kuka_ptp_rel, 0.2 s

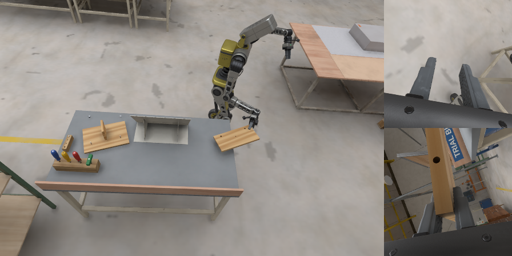R joints -3 4 14 91 -87 -83 13, 312 -524 81, -11 -99 2, 20 -5 -98, 16. L joints 85 68 -62 115 -78 72 19, 452 201 348, 39 -52 -76, -54 -80 26, 34. Torso joints 425. Base. Camera 103 -1714 1437, -13 59 -79, 94 34 10

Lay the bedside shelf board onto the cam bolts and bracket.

R: PTP_REL {A1 -3.81, A2 -2.01, A3 -7.40, A4 4.95, A5 -4.69, A6 1.41, A7 4.95}
R: GRIP(0.4)
L: PTP_REL {A1 1.00, A2 -5.26, A3 -1.57, A4 -3.27, A5 0.49, A6 -1.34, A7 0.24}
SET_torso({t1 -1.9})
